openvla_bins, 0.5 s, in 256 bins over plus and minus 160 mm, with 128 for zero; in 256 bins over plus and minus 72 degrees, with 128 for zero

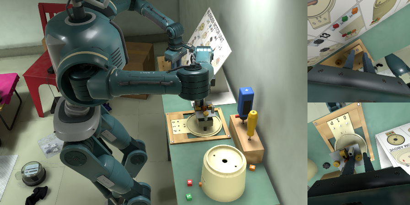R 192 -9 1306, 7 77 64, 3 -64 77, 26. L 108 -152 1573, 7 77 64, -66 51 -55, 25. Base. Camera 1734, -7 -77 -63

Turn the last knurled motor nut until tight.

128 128 128 128 128 128 0 128 128 128 128 128 128 57 128 128 128
